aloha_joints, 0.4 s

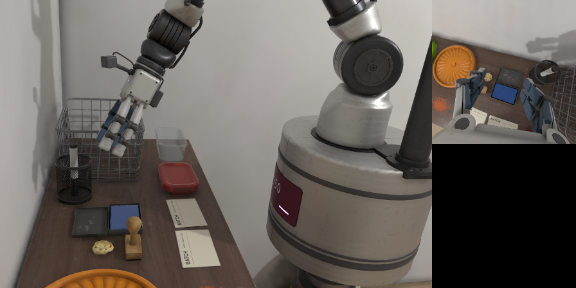R joints 19 31 120 73 23 91, 529 -76 191, 45 23 -86, 10 -97 -21, 85. Torso joints 114. Camera 525 728 509, -25 -90 -36, -97 23 10
[0.340, 0.548, 2.087, 1.272, 0.397, 1.581, 0.71, 0.114]

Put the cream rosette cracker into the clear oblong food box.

[-0.002, 0.704, 2.031, 1.249, -0.048, 2.090, 0.71, 0.114]
